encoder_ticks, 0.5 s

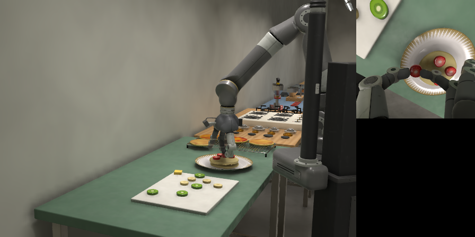R joints -24 8 27 131 -20 48 48, 314 291 70, 3 0 -100, 100 -8 3, 21, tips 0 -25 158, 30 119 162, 0 20 160, -30 117 163. Torso joints 666. Base. Camera -1219 970 510, 94 -29 -17, -29 -96 1
1775,2137,2356,3534,1822,2599,2591,21,0,-25,158,30,119,162,0,20,160,-30,117,163,666,0,0,2048

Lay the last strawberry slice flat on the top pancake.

1820,2177,2329,3535,1804,2548,2467,18,0,-23,158,30,122,159,0,18,159,-30,121,160,666,0,0,2048
